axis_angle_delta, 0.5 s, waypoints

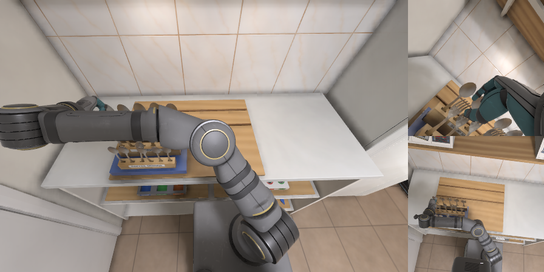R 353 448 245, 30 -1 -95, 95 -7 30, 12, tips 13 22 105, 13 56 105, 5 37 62. Base. Head -2 53. Camera 13 158 595, 60 -2 -80, -3 -100 0

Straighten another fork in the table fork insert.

position: 0.6 0.6 -1.6; rotation: -0.97 0.22 0.10 1.1; thumb: 0.1 0.0 0.0; index: 0.0 0.1 0.0; middle: 0.0 0.0 0.0
base: 0.0 0.0 0.0
